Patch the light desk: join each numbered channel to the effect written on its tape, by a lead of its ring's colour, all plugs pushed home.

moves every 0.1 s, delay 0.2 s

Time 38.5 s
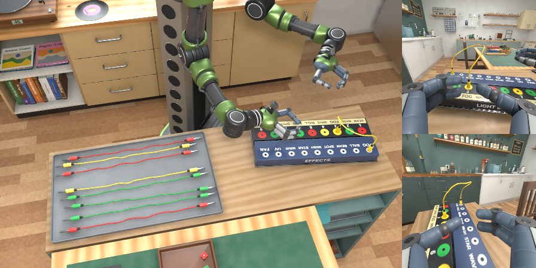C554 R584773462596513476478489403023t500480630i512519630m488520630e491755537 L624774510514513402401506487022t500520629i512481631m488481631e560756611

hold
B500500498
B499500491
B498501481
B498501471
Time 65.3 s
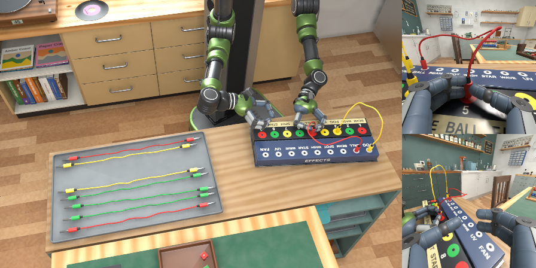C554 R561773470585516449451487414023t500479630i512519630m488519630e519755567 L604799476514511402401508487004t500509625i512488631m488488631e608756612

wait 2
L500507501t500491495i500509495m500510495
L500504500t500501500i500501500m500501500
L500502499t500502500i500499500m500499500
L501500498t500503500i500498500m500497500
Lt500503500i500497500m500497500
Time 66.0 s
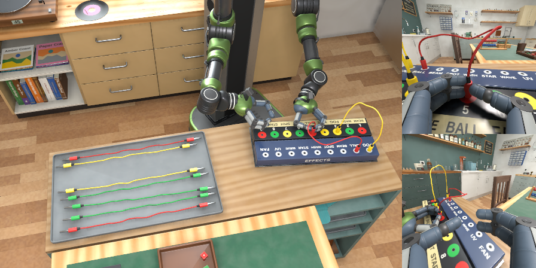C554 R561773470585516449451487414023t500479630i512519630m488519630e519755567 L604799477514512402401508487004t500509626i512488631m488487631e608757612

L500499500t500507502i500494500m500494500
L499498507t500509503i500494499
L498497515t500509504m500497500
L497496523t500504503i500499500
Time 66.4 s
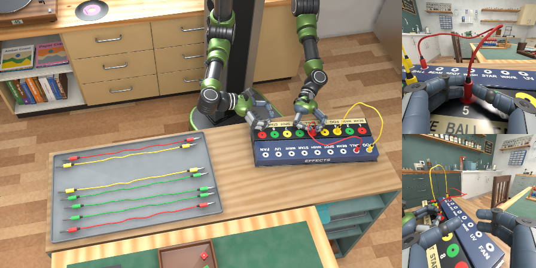C554 R561773469585516449451487414023t500479630i512519630m488519630e519755567 L604799476514513402401507487012t500513626i512484631m488484631e608757612

L497495524t500501501
L497497519
L498498511
hold
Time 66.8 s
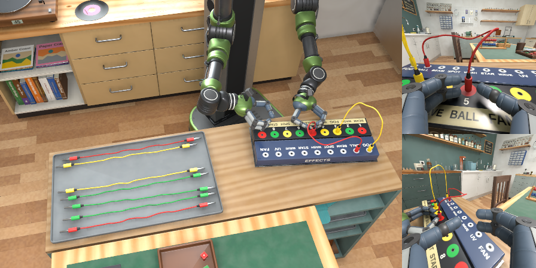C554 R561773469585516449451487414023t500479630i512519630m488519630e519755567 L603798481514513402401507487023t500521629i512480631m488481631e608756617

hold
hold
L499498508t500496501i500505500m500505500
L498495516
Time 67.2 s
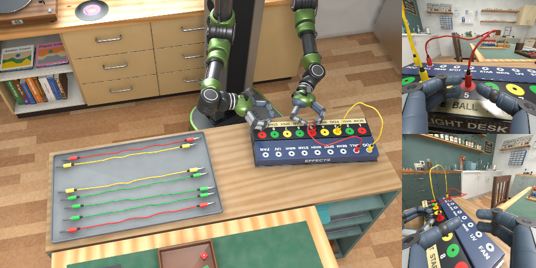C554 R561773469585516449451487414023t500479630i512519630m488519630e519755567 L603798484514513402401507487022t500520629i512481631m488481631e608756620

L496489530t500495501i500505500m500506500
L495482541t500495500i500505500m500505500
L494471546t500497498i500502499m500503499
L494461547t500492495i500507497m500506497
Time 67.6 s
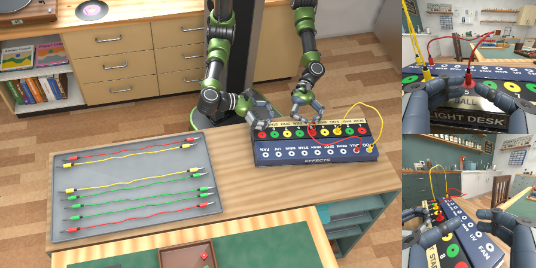C554 R561773469585516449451487414023t500479630i512519630m488519630e519755567 L602797487514513402401507487014t500517630i512485631m488485631e608756624

L494452543t500497499i500502499m500502499
L495449538t500494497i500504498m500505498
L496455530t500503502i500499501m500499501
L497465521t500502502
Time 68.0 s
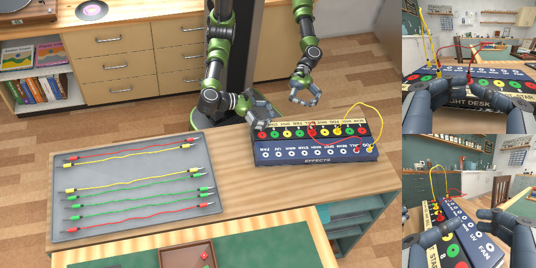C554 R561773469585516449451487414023t500479630i512519630m488519630e519755567 L601787501513513402401507487003t500510627i512490629m488490629e607752640

L498478513
Li500499501
hold
hold
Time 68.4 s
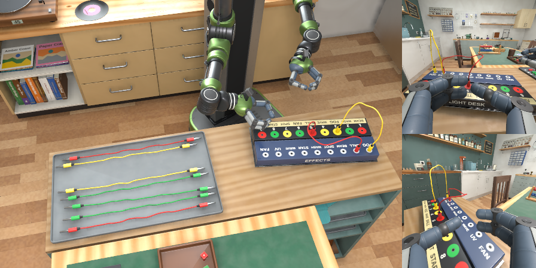C554 R561773470585516449451487414023t500479630i512519630m488519630e519755567 L599775509514513402401507487005t500512629i512490630m488490630e607748650

hold
hold
R500497500 L500498500
R500492500e500492500 L500492500e500493500
R500486500e500486500 L500486500e500486500
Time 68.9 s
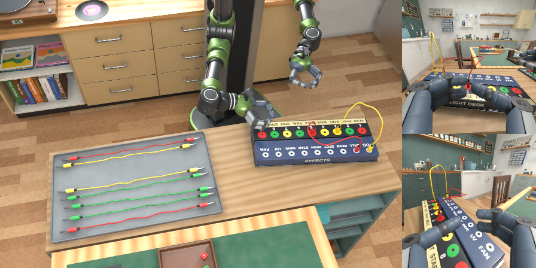C554 R561773469585516449451487414023t500479630i512519630m488519630e519755567 L599774509514513402401507487005t500512629i512489630m488489630e607747651

R500484501e500483500 L500484501e500483500
L500489501
hold
hold
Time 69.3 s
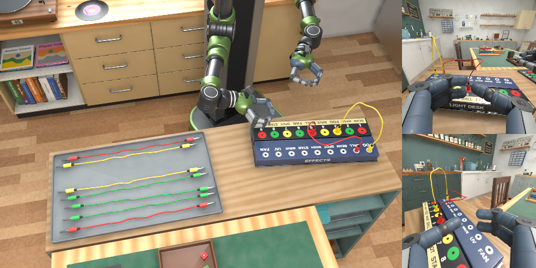C554 R561770469585516449451487414023t500479630i512519630m488519630e519752567 L599770509514513402401507487005t500512629i512489630m488489630e607744651

hold
hold
B500496498
B499488495
B499479491
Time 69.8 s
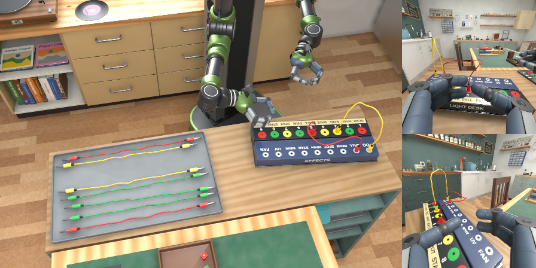C554 R561769469585516449451487414023t500479630i512519630m488519630e519750567 L599769509514513402401507487005t500512629i512489630m488489630e607743651

B498471488
B497463484
B496455481
B496448477
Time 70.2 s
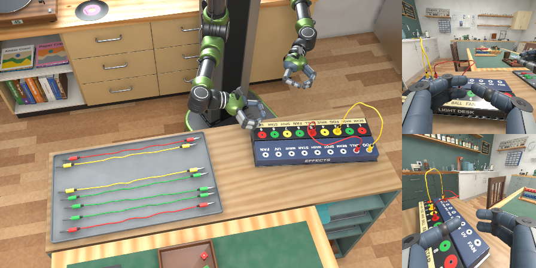C554 R550769465583516447449487415023t500479630i512519630m488519630e512750564 L589769504511513401401507490005t500512629i512489630m488489630e602743646

B496442475
B495437472
B495433471
B494430469
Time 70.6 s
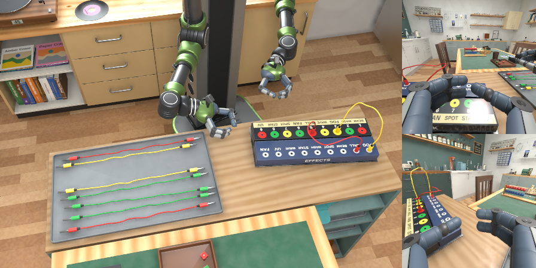C554 R521769455580516442443487419023t500479630i512519630m488519630e492750557 L564769491504513401400507497005t500512629i512489630m488489630e587743633

B494427469
B493426468
B493426468
B493427468
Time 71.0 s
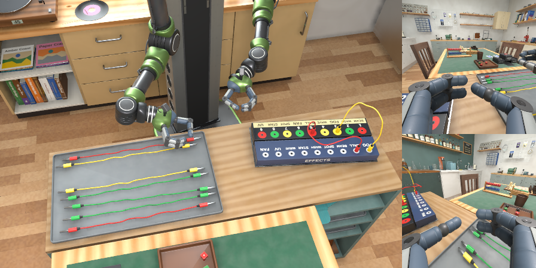C554 R483769444574516435436487424023t500479630i512519630m488519630e463750549 L528769477496513401400507505005t500512629i512489630m488489630e565743616

R500499501 B494429469
B495432470
B495436472
B495441474
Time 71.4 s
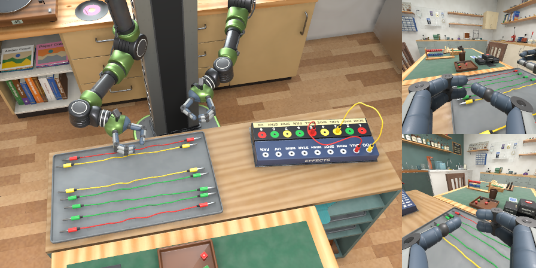C554 R442769438568516428430487430023t500479630i512519630m488519630e432750543 L490769466487513402401508514005t500512629i512489630m488489630e539743601

B496446476
B497453479
B497460483
B497469487
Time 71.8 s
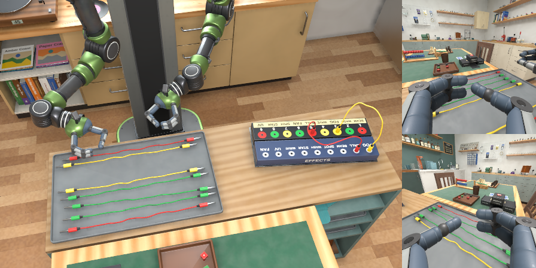C554 R409769435563516424425488436023t500479630i512519630m488519630e406750541 L459769459479513403403508522005t500512629i512489630m488489630e518743590

B498477490
B499485493
hold
hold
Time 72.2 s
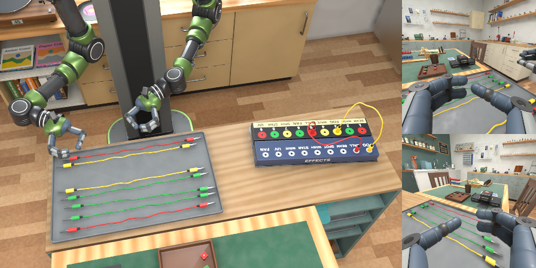C554 R393769434560516421422488438023t500479630i512519630m488519630e392750540 L444769457476513404404508525005t500512629i512489630m488489630e505743585

hold
hold
hold
hold
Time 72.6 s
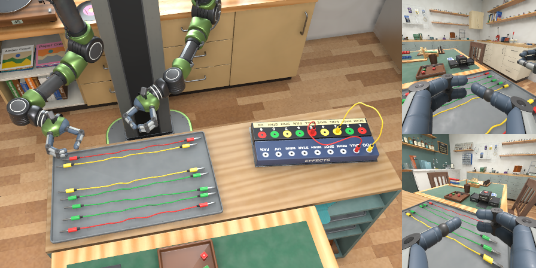C554 R393769434560516421422487439023t500479630i512519630m488519630e390750540 L444769457476513404404507525005t500512629i512489630m488489630e504743585

R500504493502499503500t500503499i500498500m500498500 L503502497499502497500t500505500i500496500m500495500
R501508483503497507500t500504498i500498499m500498499 L510505492499505494500t500506500i500494500m500494500
R503517465507494513500t500502500i500498500m500498500 L521510484498509488500
R504525450510491519500t500503498i500497499m500498499 L530516477498513482500
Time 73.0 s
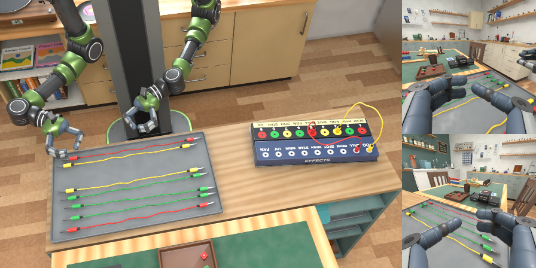C554 R392769433560517422422487438021t500480629i512519630m488518630e390750540 L443770456475512404404509526009t500514629i512488630m488488630e504743584

R504532436512489525500t500500501i500499501m500500501 L538521471498517476500
R504536429513488529500m500500501 L544524466500518471500
R505536427513487532500 L549526464503518468500
R505535429513486534500 L551526463507517466500
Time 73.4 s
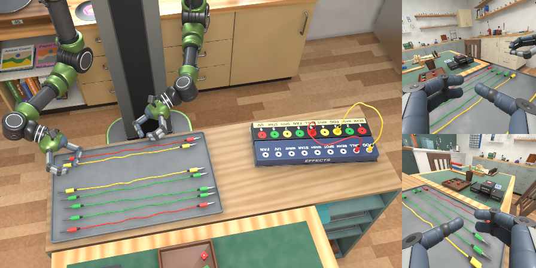C554 R393778419561536430432479430017t500483629i512517630m488517630e382752528 L452774449464515408412527539017t500518629i512483630m488484630e492746581

R504532435511486536500 L551526463510514464500
R502529441510487536500 L551525463513512463500
R500525450508487536500 L549524463515509463500
R498521458507488536500 L548522464517506463500
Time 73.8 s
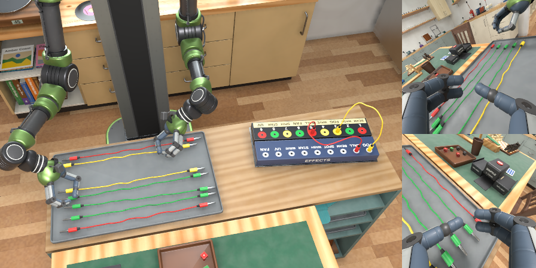C554 R394790397553565445453468418018t500482629i512517631m488517631e375749501 L466783438457535416435552555017t500518629i512483630m488484630e487751562

R496517469505488535500 L546522464519502463500
R494513478503488535500 L544522465520500464500
R492511490502488534500 L542521465521497465500
R491510499500488534500 L541521466522494466500
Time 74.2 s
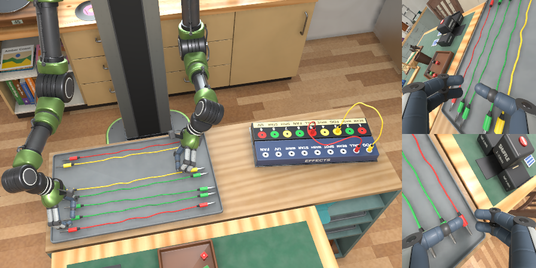C554 R393798384531584456478462410018t500482629i512517631m488517631e377741481 L481791427471563428461561569017t500518629i512483630m488484630e490752543

R490509508499489532500 L538519467521492467500
R490507513499490529500 L535518469520491469500
R492505514499492524500 L528514475517492475500
R494503512499495518500 L521510482513493481500
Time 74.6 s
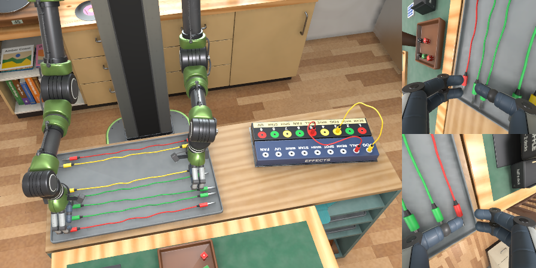C554 R390801384506591459503458409018t500482629i512517631m488517631e383739477 L494799416500583444478555581017t500518629i512483630m488484630e491749522

R496502508499497511500 L513505490
hold
hold
hold
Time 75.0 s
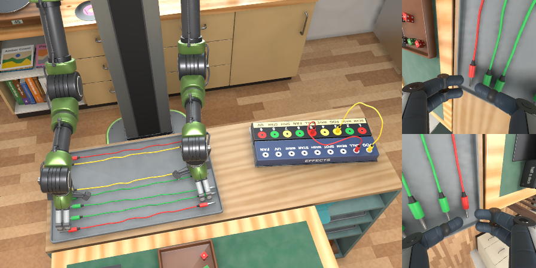C554 R388803387492590458516459410018t500482629i512517631m488517631e386741481 L501802411520588456482547586017t500518629i512483630m488484630e490744507

hold
R502503500502500500500 L499503499503500500500
R504506499504500501500 L498507497506500501500
R507512498507500502500 L496512495510500502500
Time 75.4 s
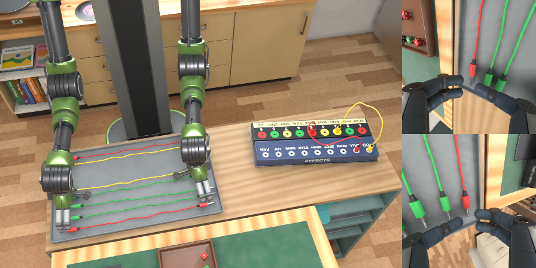C554 R388803387491590458517459410018t500482629i512517631m488517631e386741481 L502802411521588457482547587017t500518629i512483630m488484630e490743506

R508516496510500502500 L495516494513500503500
R510518496512499502500 L494519493516500503500
R510518496512499502500 L494519494516500503500
R508516500511499502500 L494516497515500503500
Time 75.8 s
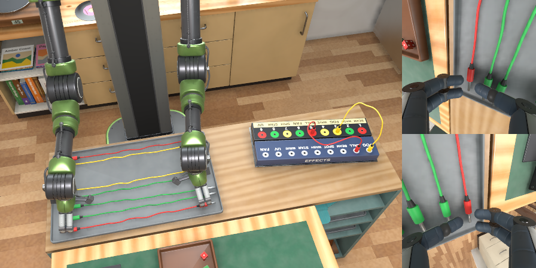C554 R389807386489593464518467407018t500482629i512517631m488517631e387738476 L500806409520592466481538591017t500518629i512483630m488484630e490740500

R505512503509500502500 L494512501512500503500
R502507508507500501500 L495507506509500502500
R500503512506500501500 L496505510507500502500
R499503513506500501500 L498503510507500502500t500502501
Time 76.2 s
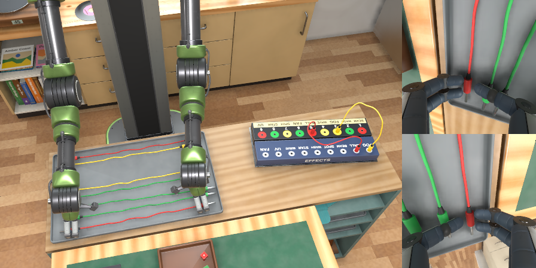C554 R392812386487596475519478404017t500483629i512517631m488517631e390731466 L498812408517597481481522595016t500517628i512483630m488484630e491731487

R499504510508500502500t500498501 L499502507508500502500
R500504506509500502500t500497502 L501502503508500502500t500503502
R501505501509500502500t500496503 L501503500508500502500
R501505500509500501500t500495503 L501502500507500502500t500503502
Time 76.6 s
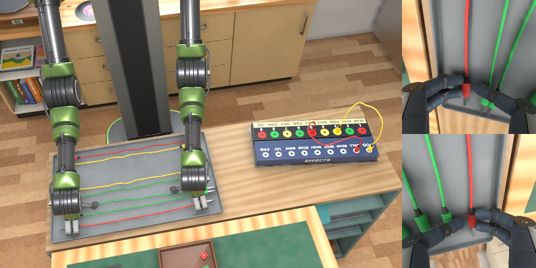C554 R391812389486597482519485403015t500485628i512517631m488517631e390729464 L497813411515598489480514597016t500517629i512483630m488484630e491727482

R500503502506500501500 L501501502505500501500e502451461
Rt500494503e504468475 L501500503
hold
Ri500502501 Lt500503502
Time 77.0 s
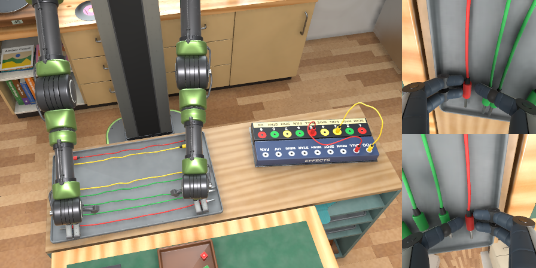C554 R392813388484598491520494402016t500483629i512515630m488517631e392715451 L498813410513599496480507598017t500518629i512483630m488484630e491715472

hold
Ri500502501
Rt500501502i500498501m500496500 Lt500499501i500503500m500503500
R500501504t500504501i500496501m500495500 Lt500496501i500505500m500504500
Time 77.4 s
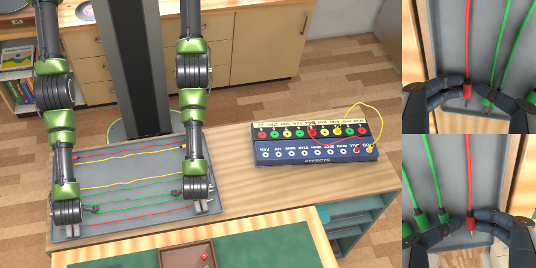C554 R392813388484598492520495402018t500482629i512516630m488517631e393712449 L498813410513599497480506598017t500518629i512483630m488484630e492710468

R501501504t500505500i500495500m500495500 L502500503m500504500
Rt500505500i500501500m500495500 L503500503t500495500i500505500m500504500
R501501503t500505500m500495500e502491493 L503501502t500495500i500505500m500504500e501497497
R501501502t500503498i500496498m500497498e501497497 Lt500500501i500505500m500500501e501501500
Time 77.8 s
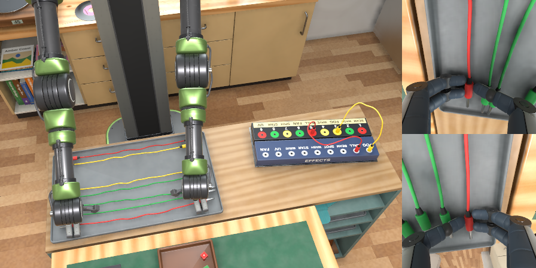C554 R392813389484598492519495402010t500486629i512513631m488513631e393712449 L498813411513599497480506598010t500515629i512487631m488487630e492710468

Rt500511492i500489494m500491494e500506503 L502501502t500493496i500505497m500505497e500507504
R500501503t500518486i500483491m500485490 Lt500485489i500510493m500511493e500511507
Rt500519484i500483490m500484489 Lt500478482i500516488m500517489
Rt500518487i500484491m500483489 Lt500481484i500516489m500516490
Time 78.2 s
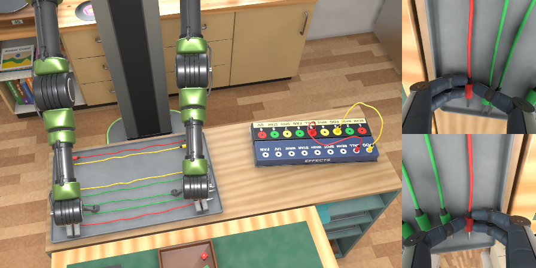C554 R392813389484598492520495402006t500488628i512511630m488511630e393710448 L498813410513599497480506598007t500513629i512490631m488488630e492710468

Rm500484490 Lt500482487
Rt500516489
Lt500484489
hold
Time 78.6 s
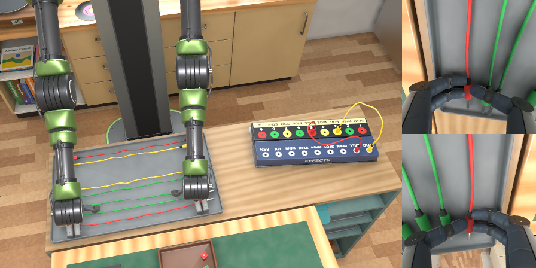C554 R392814389484598492519495402004t500490625i512512630m488511630e393714450 L498814410513599496480506598003t500509625i512489630m488488630e492712469

hold
hold
R501499500496500499500 L500498501496500499500
R501495502492500499500 L499495502492500498500
R502490503486500497500 L498490503486500498500
